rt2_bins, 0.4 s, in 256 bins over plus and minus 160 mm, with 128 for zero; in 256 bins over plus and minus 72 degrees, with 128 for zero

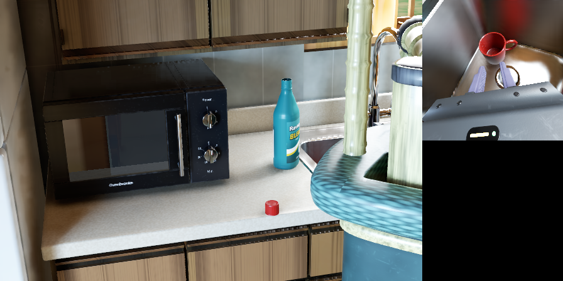R 526 347 120, 14 71 -69, 98 -18 0, 32. Camera -1191 -263 913, 78 52 -35, 55 -84 -4

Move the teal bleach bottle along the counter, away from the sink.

0 84 148 201 139 126 130 122
